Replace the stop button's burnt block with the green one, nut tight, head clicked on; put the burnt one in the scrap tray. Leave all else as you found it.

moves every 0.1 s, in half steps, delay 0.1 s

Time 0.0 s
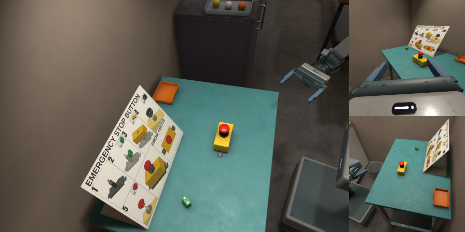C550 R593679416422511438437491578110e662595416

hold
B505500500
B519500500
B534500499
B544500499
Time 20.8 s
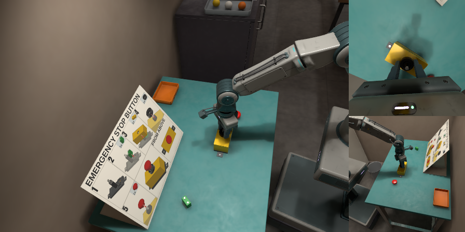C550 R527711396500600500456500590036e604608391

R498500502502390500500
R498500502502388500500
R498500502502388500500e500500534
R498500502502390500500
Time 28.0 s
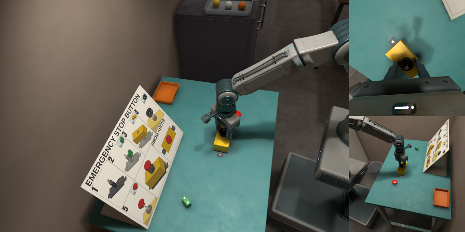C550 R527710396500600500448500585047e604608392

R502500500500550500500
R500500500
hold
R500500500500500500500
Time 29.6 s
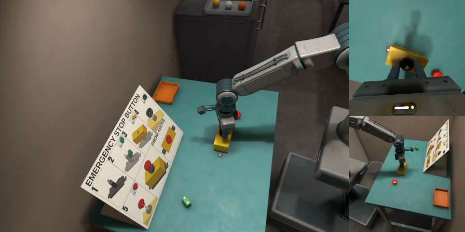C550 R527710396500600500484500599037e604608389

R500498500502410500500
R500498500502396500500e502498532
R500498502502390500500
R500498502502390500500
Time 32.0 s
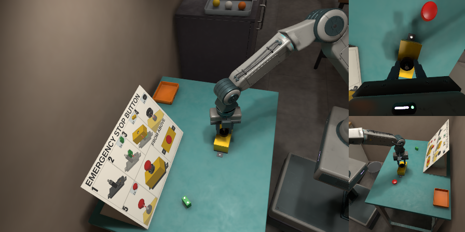C550 R528710396501600500599499510036e603615425

R498498496500388500500
R498498496500388500500
R498498496500390500500
R500498498502390500500
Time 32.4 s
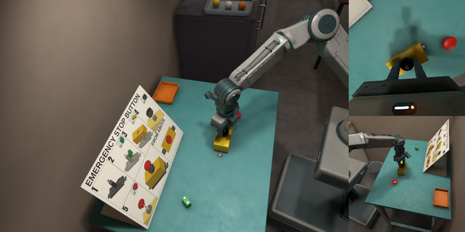C550 R527710396500600500562500579036e602620433

R500498498502388498500e490532535
R500498498502392498500
R500498498502412498500
R502498498502436500500
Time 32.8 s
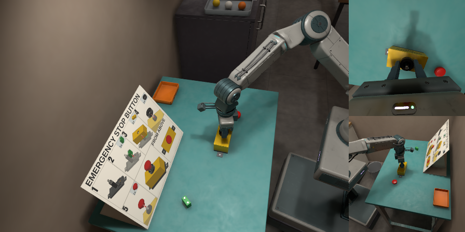C550 R527709395500600500489500599036e600626440

R500498500502464500500
R502494500
hold
hold
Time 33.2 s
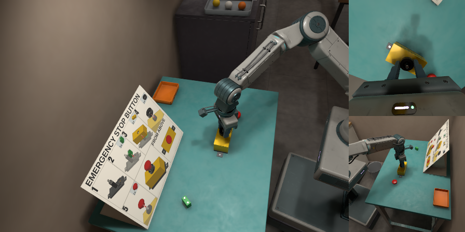C550 R527708395500600501468499595036e600628441

hold
R500482500
R500462496
R502452472498508500500
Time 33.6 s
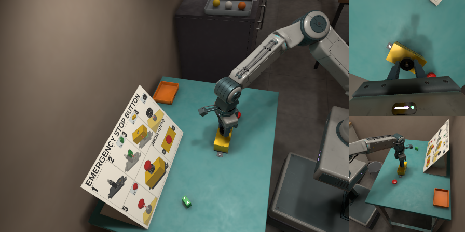C550 R527706395500600501468499595036e600627441

R502456442498516500500
R504472410500524500500e479488449
R505492391500528500500
R505516389500530500500
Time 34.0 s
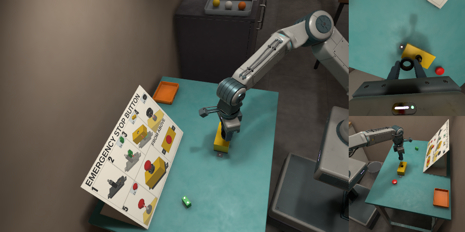C550 R528699381500600500480500598036e599623435

R504534402498526500500
R502562434498518500500
R500584468
R499592490
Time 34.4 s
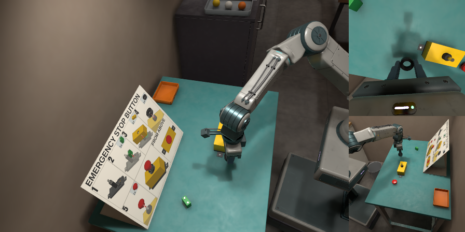C550 R529706365500600500495500600036e592625423

R500582498500502502500
R500560500
R500536502
R500516502
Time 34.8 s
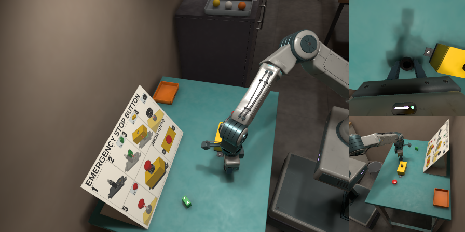C550 R529722363500600500497500600036e587631422

hold
hold
R500506502500500500519
hold
hold
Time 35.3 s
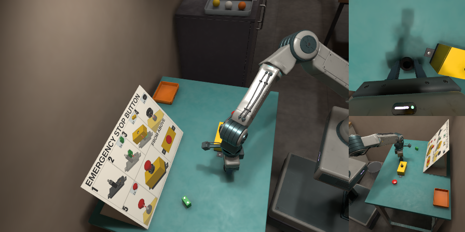C550 R529724363500600500497500600039e586632422

R500500500
hold
hold
R500474500
R500444500e514482505
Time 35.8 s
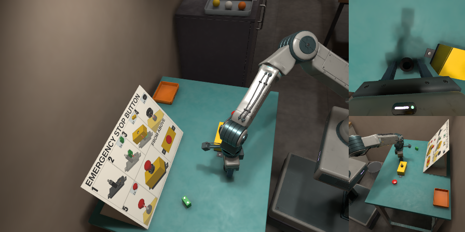C550 R529725364500600500497500600056e586632422

R502410500
R502396502500504500500
R500398506500528504500
R499416514500556506500
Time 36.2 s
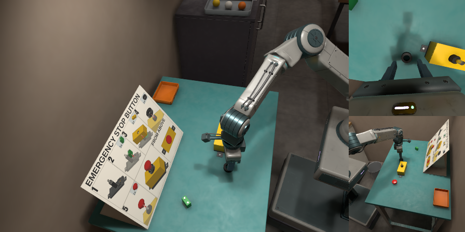C550 R529709364499600500498500600056e591626422

R497450522501580510500
R498480526503592512520
R500498526507596512500
R500500526509596511500e518474465
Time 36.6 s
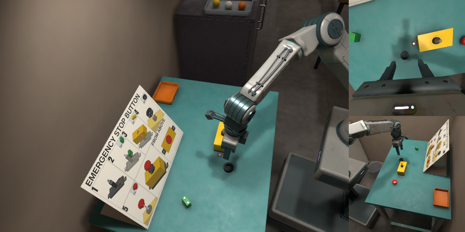C550 R528697368494600503548500588075e599615419

R500498526509596509500
R500498528510594507500
R502498526510592505500
R503500524512592503500
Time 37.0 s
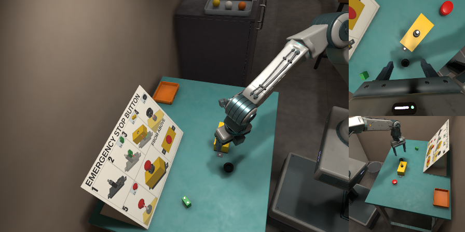C550 R528697373494599515593500537076e602611411

R506498526512592501500
R505498524512590499500
R507500524510588497500
R507500522510586495500
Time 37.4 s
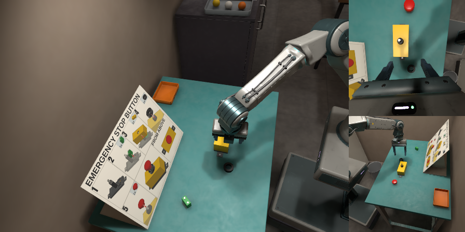C550 R529697378507597525596500473076e599612404

R507500520508586494500
R507500518507584492500e472528502
R507500518505584490500
R505500516505584490500
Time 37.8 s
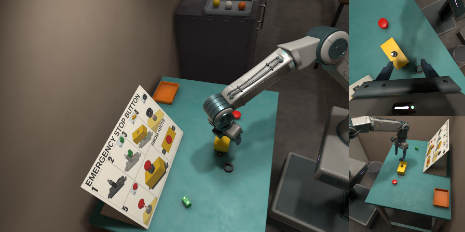C550 R531697382526594521562500422076e594617403

R505498514503582490500
R505500512501580488500
R503498512499580488500
R503500512497580490500
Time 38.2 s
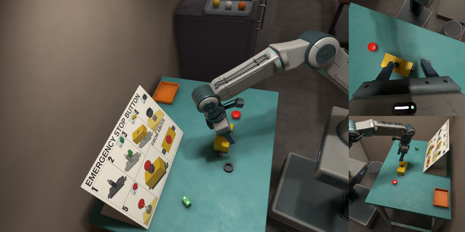C550 R531696385541591503508500400076e590621405

R501498510495580490500
R501498510493578490500
R497500510494578492500
R497498510494576492500
